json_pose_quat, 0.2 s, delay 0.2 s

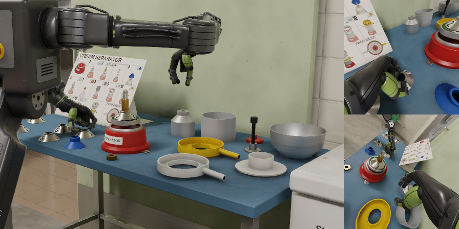R 496 -379 238, -1 0 -100, 50 87 0, 38, tips 15 20 124, 24 74 125, 6 73 125, -10 40 66, -21 39 59. L 540 4 19, -29 -37 -88, -79 61 0, 17, tips 17 -23 107, 17 -68 108, 7 -44 63, -10 -41 57, -21 -40 52. Base. Camera -1216 -840 524, 94 27 -22, 28 -96 1
{"right": {"position": [0.496, -0.379, 0.238], "rotation": [0.003, -0.257, -0.966, 0.001], "gripper": 0.038, "thumb": [0.015, 0.020, 0.124], "index": [0.024, 0.074, 0.125], "middle": [0.006, 0.073, 0.125], "ring": [-0.010, 0.040, 0.066], "little": [-0.021, 0.039, 0.059]}, "left": {"position": [0.540, 0.004, 0.019], "rotation": [0.216, 0.427, -0.872, 0.107], "gripper": 0.017, "thumb": [0.017, -0.023, 0.107], "index": [0.017, -0.068, 0.108], "middle": [0.007, -0.044, 0.063], "ring": [-0.010, -0.041, 0.057], "little": [-0.021, -0.040, 0.052]}, "base": [0.000, 0.000, 0.000]}

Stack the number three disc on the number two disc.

{"right": {"position": [0.497, -0.380, 0.238], "ring": [-0.010, 0.041, 0.066]}, "left": {"position": [0.540, 0.004, 0.029], "gripper": 0.003, "thumb": [0.017, -0.031, 0.104], "index": [0.019, -0.058, 0.104], "middle": [0.007, -0.045, 0.062], "ring": [-0.010, -0.044, 0.056], "little": [-0.022, -0.042, 0.050]}}
